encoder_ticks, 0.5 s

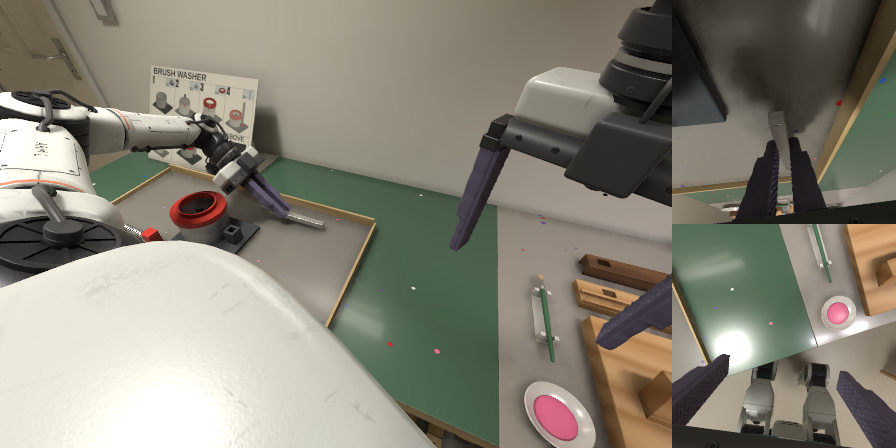R joints 118 0 -86 82 -62 97 -95, 366 72 277, 0 0 -100, 0 -100 0, 128. L joints 59 93 -87 62 -28 75 -109, 366 568 43, 37 -60 -71, 85 53 -1, 13. Torso joints 298. Base. Camera 123 65 493, 47 57 -68, 77 -64 0
3392,2050,1069,2986,1338,3153,968,128,2721,3110,1057,2758,1733,2906,813,13,298,0,0,2048

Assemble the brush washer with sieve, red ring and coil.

3393,2050,1070,2986,1339,3154,968,128,2740,3251,1330,3183,1172,3013,1310,0,297,0,0,2048
